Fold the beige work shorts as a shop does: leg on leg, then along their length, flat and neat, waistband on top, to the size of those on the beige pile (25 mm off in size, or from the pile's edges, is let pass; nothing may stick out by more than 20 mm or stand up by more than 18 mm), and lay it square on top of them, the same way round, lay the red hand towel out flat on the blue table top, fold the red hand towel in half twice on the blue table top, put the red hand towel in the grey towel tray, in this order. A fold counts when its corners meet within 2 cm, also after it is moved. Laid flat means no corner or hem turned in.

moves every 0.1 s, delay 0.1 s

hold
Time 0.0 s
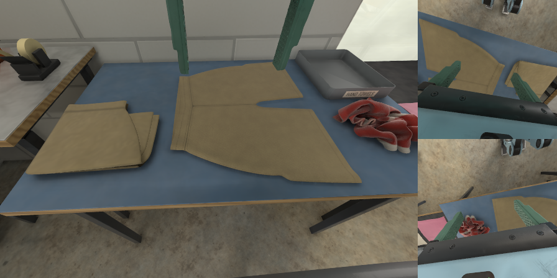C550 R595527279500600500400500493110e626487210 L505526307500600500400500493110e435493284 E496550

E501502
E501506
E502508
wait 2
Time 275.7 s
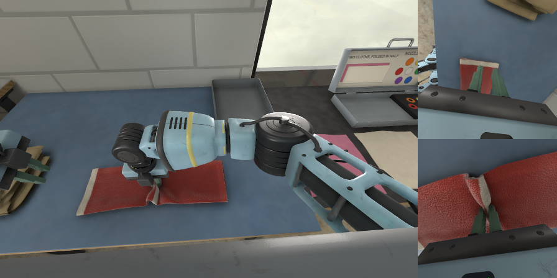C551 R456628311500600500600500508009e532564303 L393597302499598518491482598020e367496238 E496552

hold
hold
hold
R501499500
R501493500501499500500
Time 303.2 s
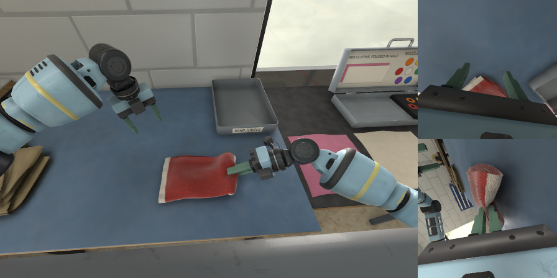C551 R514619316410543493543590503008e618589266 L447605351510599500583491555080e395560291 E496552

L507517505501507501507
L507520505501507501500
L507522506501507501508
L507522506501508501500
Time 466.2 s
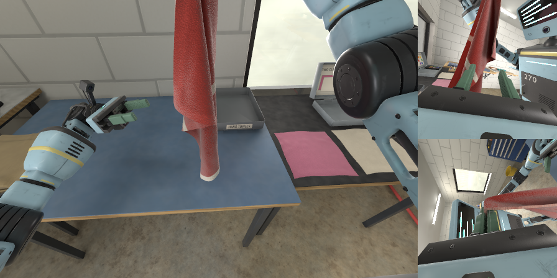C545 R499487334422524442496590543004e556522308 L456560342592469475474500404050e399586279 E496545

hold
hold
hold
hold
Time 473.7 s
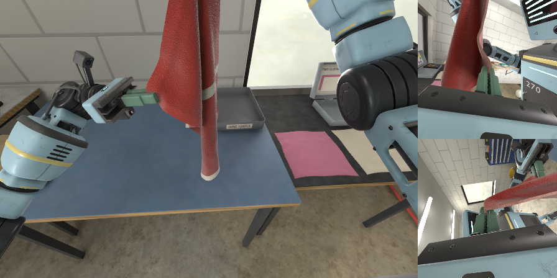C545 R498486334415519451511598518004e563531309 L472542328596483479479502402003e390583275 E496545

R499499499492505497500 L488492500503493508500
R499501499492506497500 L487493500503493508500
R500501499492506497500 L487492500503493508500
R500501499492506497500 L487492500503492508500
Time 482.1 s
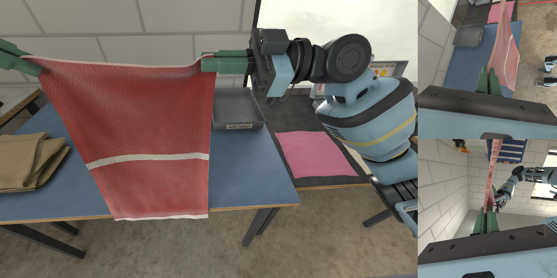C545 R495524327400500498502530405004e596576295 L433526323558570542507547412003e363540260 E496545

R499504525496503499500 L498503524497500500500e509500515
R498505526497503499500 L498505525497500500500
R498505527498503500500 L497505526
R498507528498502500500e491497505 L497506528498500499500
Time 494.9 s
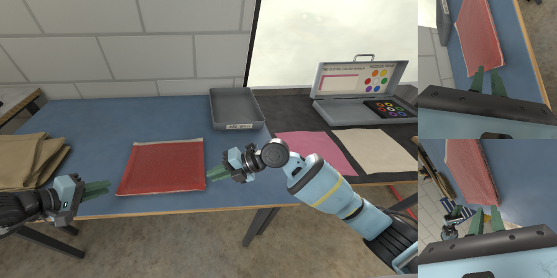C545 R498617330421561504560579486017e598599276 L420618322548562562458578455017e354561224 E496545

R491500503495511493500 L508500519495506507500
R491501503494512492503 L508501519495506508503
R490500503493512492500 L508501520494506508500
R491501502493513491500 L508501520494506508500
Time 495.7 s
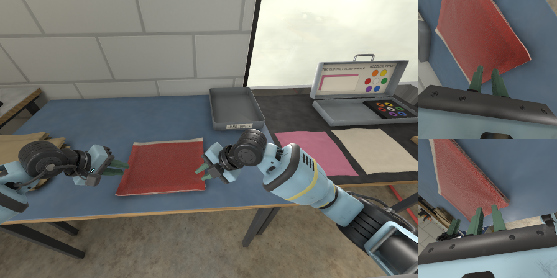C545 R490618333444581517564555447020e584597286 L427619340539583540431556453020e367577251 E496545

R491501502492514490500 L507501518493507510500
R491501502492514490504 L507501518493507510500
R492501501492515490500 L507501518494507510500
R493501501492515490500 L506501517494507510500
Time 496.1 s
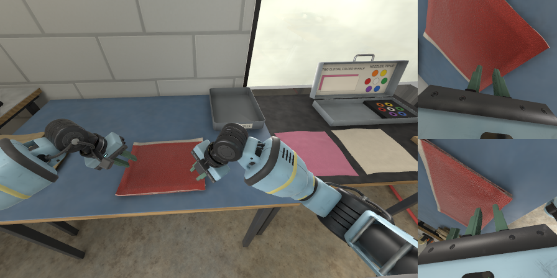C545 R487618334460590517557539428024e573594291 L430619348530591528420540456024e376577266 E496545

R493500501492514490500 L505500517493507510500
R493501501493514490503 L505500516493507510503
R493501500493515490500 L504501515494507509500
R494500500492515491500 L504501514494507509503
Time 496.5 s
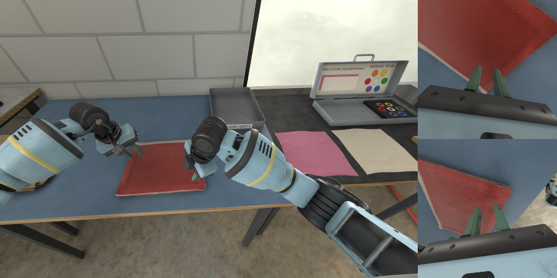C545 R484619334475596514546524415027e564592294 L432620354521596517411526461027e384574275 E496545

R494500500492514491500 L504500513494506509500
R495501500493513491500 L504500513494506510500
R495501499493513491500e478486506 L503500512494507510500
R495500499493513491503e481481508 L503500511494507509500
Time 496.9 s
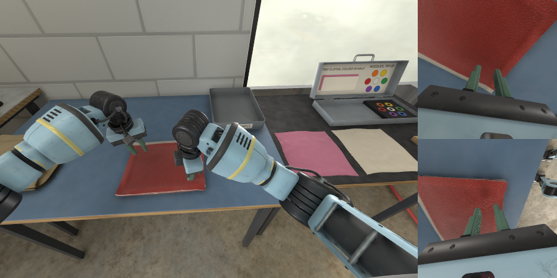C545 R482619334491599506529509405027e553588296 L433620360508599507406510469029e394570286 E496545

R495500500495510493500e484484506 L503501510496505506500
R495502501497506496500 L503502510497502504500
R495506501 L503505509499501502500
R495508501 L504507509
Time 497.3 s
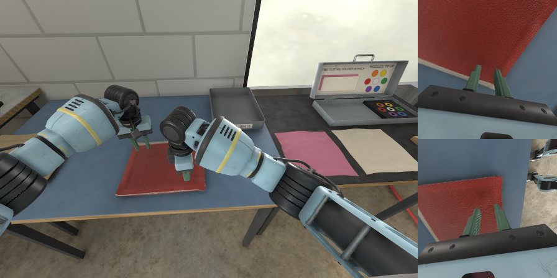C545 R479620334500600500517500401030e545582299 L435621365500600500403500474029e407566293 E496545

R496511501500500500500 L503510507
R496512501 L502511507
R496512500 L502512506
R497511500 L502511505
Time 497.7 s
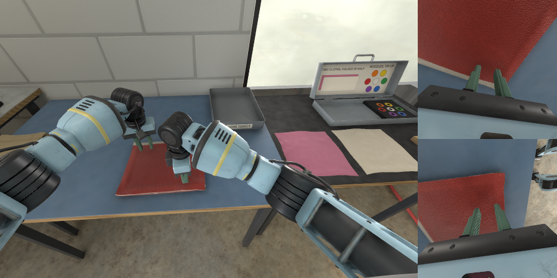C545 R477625335500600500517500401030e544583298 L436626368500600500403500475029e411566295 E496545

R498510501 L502510504
R498508501 L501509504
R498505500 L501505503
R499502500 L501502501
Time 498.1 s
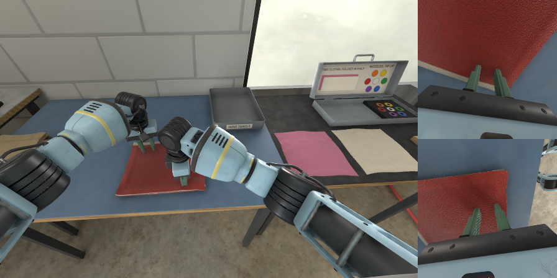C545 R476628335500600500517500401030e543584297 L436629369500600500403500475029e414567295 E496545

hold
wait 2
R500501500
L500501500
R500502500 L500502500
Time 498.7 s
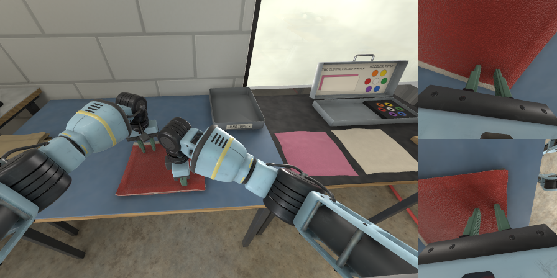C545 R476629335500600500517500401030e543584297 L436629369500600501403500475029e415567295 E496545

R500502500500500500497 L500502500
R500503500 L500502500
hold
R500503500 L500502500
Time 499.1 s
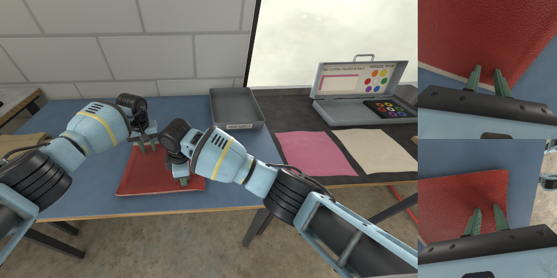C545 R476629335500600500517500401028e543584297 L436630369500600501403500475029e415567295 E496545

hold
hold
L500501500
R500501500500500500503
hold
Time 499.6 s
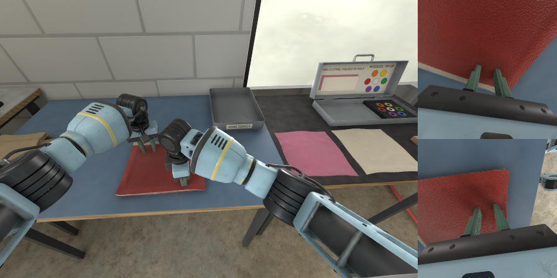C545 R476629335500600500517500401028e543584297 L436631369500600501403500475029e415568295 E496545

R501502500500500499497 L500501500
hold
R502502501500498500500 L500502499500498500500
R505502503500496500500 L500502498499495500500
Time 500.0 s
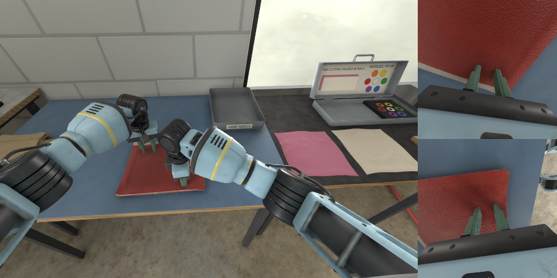C545 R476629335500600500517500402028e543584297 L436631369500600501403500474029e415568295 E496545

R508502505500495499500 L500501497499494500500
R510502506500494499500 L501501496499494500500
R510502507500493500503 L501502495500493500500
R510502507500492500500 L501501495500492500500
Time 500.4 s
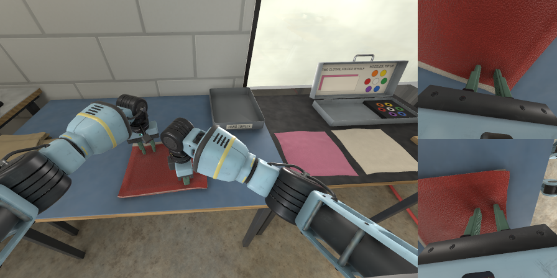C545 R479629337500600500524500403028e544584297 L437631368500600500405500467029e414568295 E496545

R511502508500492500500 L502502494500492500500
R512502508500492499497 L502502494500491500500
R512502509500491499500 L502501493499491500500
R511502509500491500500 L503502493499491500500
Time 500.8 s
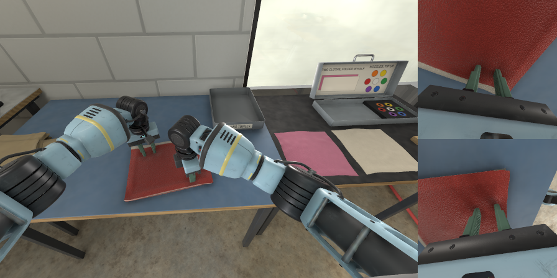C545 R483629340500600500535500406028e547583299 L437631366500600501410500456029e411570294 E496545

R512502509500491500500 L503502492500490500500
R512502510500490500500 L503501491500490500500
R512502510500489499500 L504502491499490499500
R512502510500489499503 L505502491499489499500
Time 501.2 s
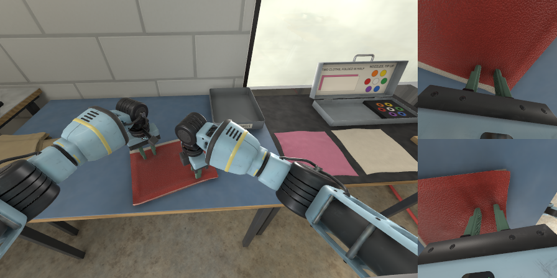C545 R488629344500600500550500413027e551581300 L438631362499600500418500443029e408572292 E496545

R512502510500489500500 L505502490500489500500
R512502511500489500497 L505502489500489500500
R511502511500489500500 L506502488499488500500
R511502511500488500500 L506502488499488500500
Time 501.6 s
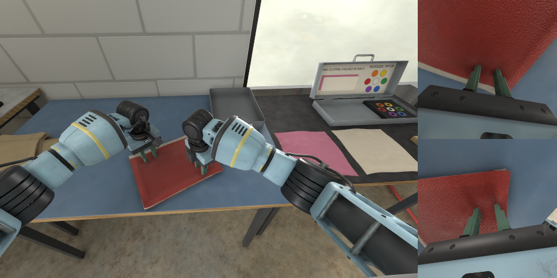C545 R491629347500600500562500421030e553580301 L440631359500600501427500432029e405573290 E496545

R511502510500488499500 L507502488499488500500
R511502510500488499500 L508502487499488500500
R509502509500488500500 L508502487500488500500
R509502510500488500500 L508502487500488500500
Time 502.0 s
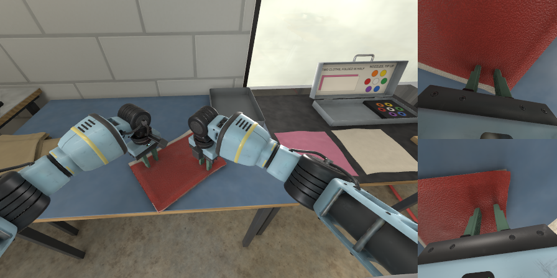C545 R496629351500600500576500435028e555578302 L443631353500600500442500419029e402576288 E496545

R509502510500488500503 L509502486499488500500
R509502509500488500500 L510502485499488500500
R508502508500488500497 L511502485500488500500
R508502508500488499500 L511502485500488499500
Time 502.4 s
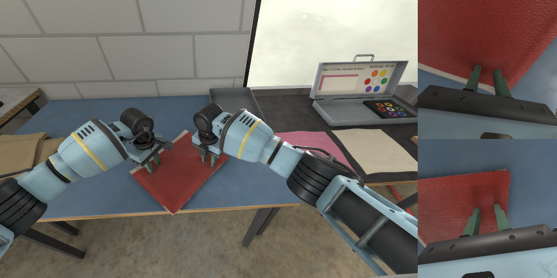C545 R499629355500600500585500447030e556576303 L447631348499600500455500411029e401578286 E496545

R507502507500488499500 L511502484499488499500
R506502506500488500500 L511502484499488500500
R506502506500488500500 L512502485499488500500
R506502506500489500500 L512502485499488500500
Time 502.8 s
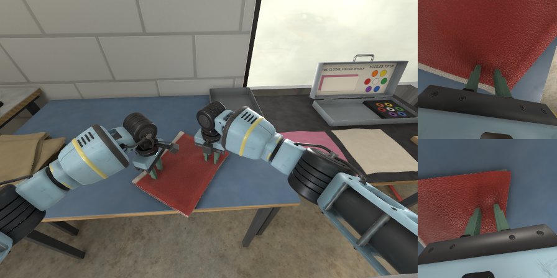C545 R501629357500600500593500463028e556575304 L451631341500600500471500404029e400581284 E496545

R505502505500489500503 L512502484500489500500
R504502504500489500500 L513502484500489500500
R503502503500489500497 L513502484499489500500
R503502502500489500500 L513502485499489500500
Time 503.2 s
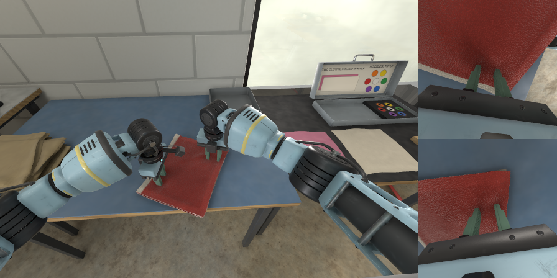C545 R503629359500600500598500479031e557574304 L456631335500600501488501401029e400583282 E496545

R503502502500490500500 L512502485499490500500
R503502501500490500500 L513502486500491500500
R503502501500490499500 L513502486500491500500
R502502500500491499500 L512502486499491500500
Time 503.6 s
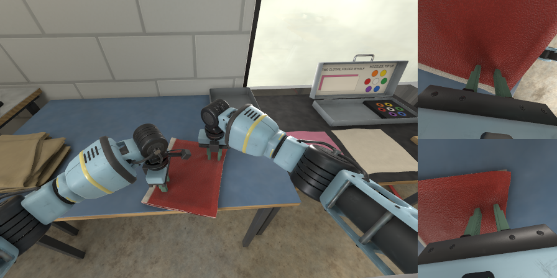C545 R504629360500600500600500494027e557573304 L461631329500600501503501400029e402586281 E496545

R501502500500492500503 L512502487499491499500
R501502499500492500500 L511502487500492499500
R502502498500492500500 L511502488500493500500
R501502498500493500500 L510502488499493500500
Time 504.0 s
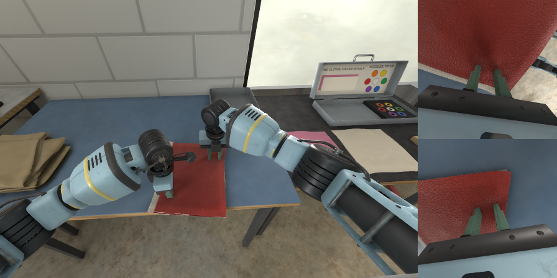C545 R504629360500600500600500506027e558573304 L466631324500600501515501401029e403589280 E496545

R501502498500494500500 L510502489499494500500
R501502498500494500497 L509502490499494500500
R501502498500496500500 L506502493
L503501497500498500500
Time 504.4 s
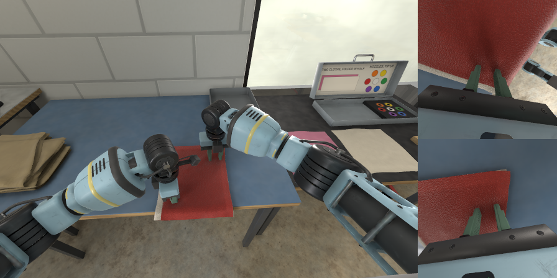C545 R504629359500600501599500516027e559573304 L470631319500600500526500403029e406591280 E496545

hold
hold
hold
R500502500499499500503
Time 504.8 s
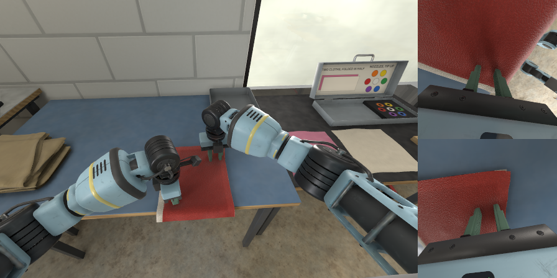C545 R504629359500600501599500517027e560574304 L470631319500600500527501404029e406591279 E496545

hold
hold
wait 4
R500499500 L501499500
R500496500 L501496500e497494504
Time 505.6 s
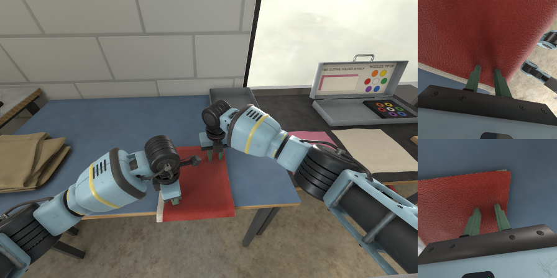C545 R504629359500600500598500518030e559573304 L470631319500600500527500404029e406591279 E496545

R500494500 L500494500e496490506
R500492500500501500497 L500492500e496489506
R500491500 L500491500e497490505
R500491499500500501508 L500490500500501499506e496489505
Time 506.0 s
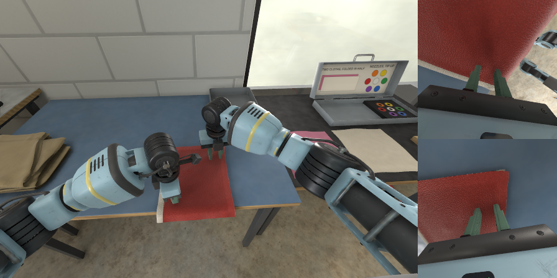C545 R505626359500600500599500517027e560572305 L470628318500600500526500404029e404588281 E496545

R500490498500500503500 L500489500502505498500e491486504
R500489497500501506513 L500489500504508496511e486484503
R502490494499502508500 L499489499505510494500e483488499
R503489490499503509506 L498488497505512493507
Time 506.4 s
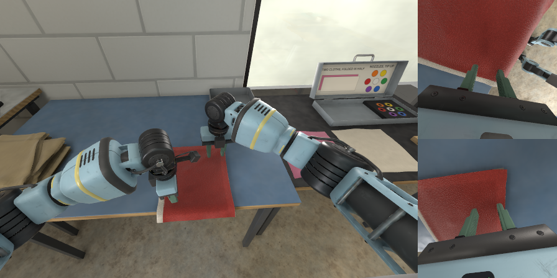C545 R505621357492600500598508516041e565572305 L470623318506600505517504401041e399581283 E496545

R505488487499503510500 L497486496506513493500
R507488484499503510507 L496486495506513493506
R509488480499503510500 L495487494506513493500
R510487478499503511507 L494487493506513493507
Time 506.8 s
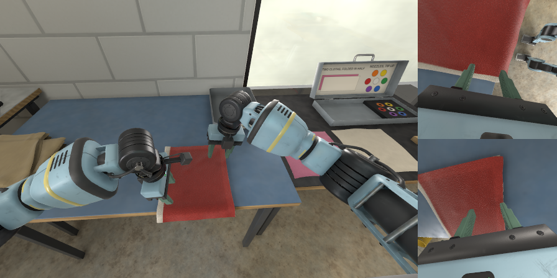C545 R507617351480598500597520512054e574575302 L469617316516598511500511401054e393579280 E496545

R511488477499502511500 L494487492507513493500
R511489476498502511507 L493487492507513493507
R511488475498503511500 L493487492506514492500
R510488476499503511505 L493488492507514492505
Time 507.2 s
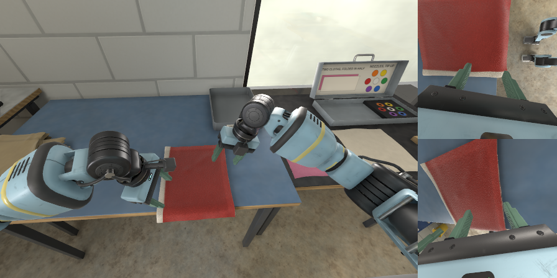C545 R512610340462593500592538507068e592581294 L466611313531594516480523405068e381577271 E496545

R509489478500502511500 L493489492509514493500
R508490480500501511504 L493490493510513494505
R507491481500501510500 L493490494511512495500
R507491481501501510505 L493490494513512495504
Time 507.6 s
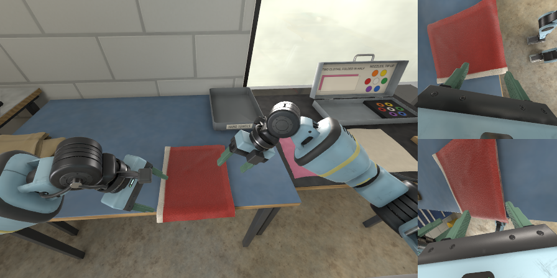C545 R516606331450586501586550505077e600584288 L463606310542588522467537413078e374575265 E496545

R507491481502500511500 L492491494513512495500
R507491481502500511504 L492491494513511495504
R506491482501500510500 L493491494512511495500
R506491482501500509503 L493492494512511496504
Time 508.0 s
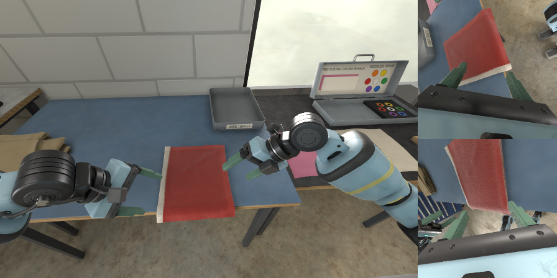C545 R519602322436576504577564506086e612587277 L459602307554579530455557431086e364571252 E496545

R506492483501500509500 L492493494512510496500
R506493483501500509504 L492493493512510496503
R505494484501500509500 L493493493511510496500
R505494484501500509503 L493494494510509496503
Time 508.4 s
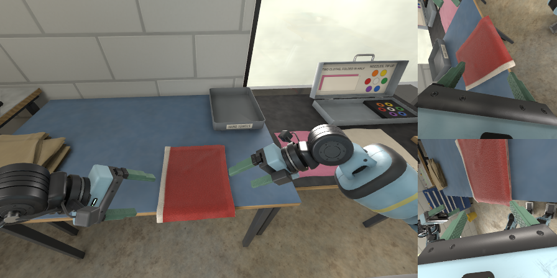C545 R521599315426567505567574507093e619587267 L456599304563570535449570450093e359566241 E496545

R505495486501500508500 L493495495509508496500
R505495487501501507500 L493496495509508496500
R504495487501500506500e513494483 L494496495509508497500
R503496488501500506504e512493484 L494496495508507497504
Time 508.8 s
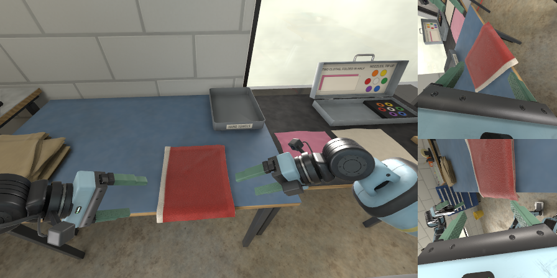C545 R523597310420560507560580508096e624586261 L453597302570562535449578464096e356561235 E496545

R503497490501500505500 L495497495506506497500
R503498491501500505500 L496498496505505498500
R502499495 L498499498
L499500500501501500500
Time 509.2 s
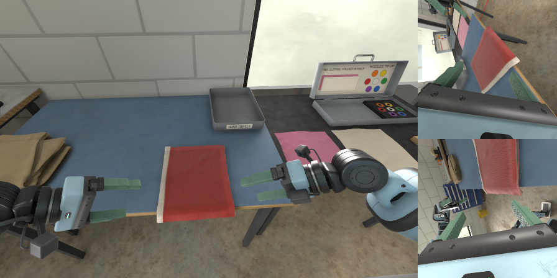C545 R524596306416553507554584509100e628584254 L452596300575557535449582476100e354557230 E496545

hold
L500500500
L500501499
R500506500499500500500e499509500 L500506499e500507500
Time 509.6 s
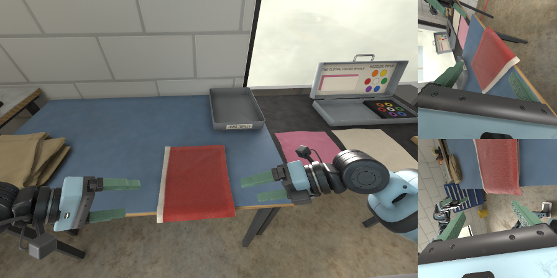C545 R524596305416553507554584509100e629584254 L452596300575557535449582476100e354557229 E496545

R500515499e498520500 L500515500e500518500
R500523499499500500500e498528499 L500522500499500500500e500527500
R500525500e498529499 L500525500e500529499
R500527500e498528499 L500527500e500529499
